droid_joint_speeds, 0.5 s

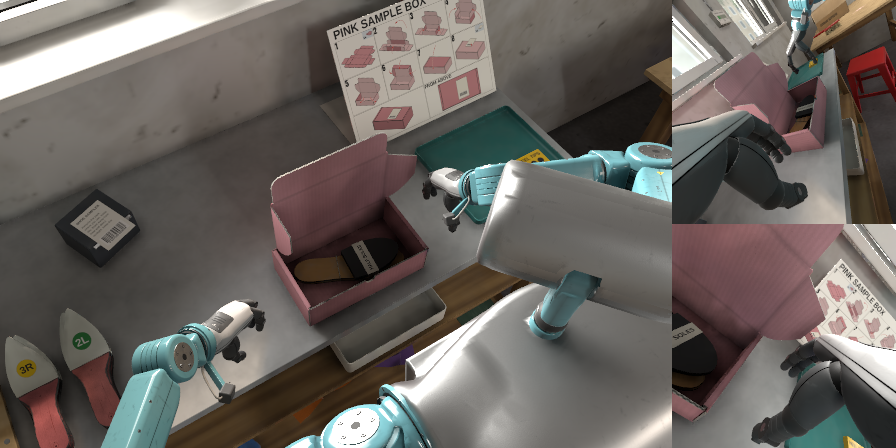R joints 61 52 -70 129 31 -87 77, 459 -199 899, 0 0 -100, 100 -10 0, 76, tips 15 2 125, 21 93 126, 4 93 126. L joints 62 87 -71 124 109 -36 -35, 389 267 935, 2 -19 -98, -56 81 -17, 40, tips 15 -19 124, 21 -74 125, 4 -75 125. Torso joints 294. Base. Camera -69 365 1931, 49 -29 -82, -51 -86 0

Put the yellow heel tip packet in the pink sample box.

[-0.14, 0.76, 0.16, -0.28, 0.39, 0.92, -0.58, 0.20, 0.000, -0.016, -0.001, 0.000, 0.008, 0.000, 0.000, 0.003, 0.000, 0.00, 0.00, 0.00, 0.00, 0.00, 0.00, 0.00, 0.58, 0.000, 0.000, 0.000, 0.000, 0.000, 0.000, 0.000, 0.000, 0.000, 0.000, 0.000, 0.000, 0.000]
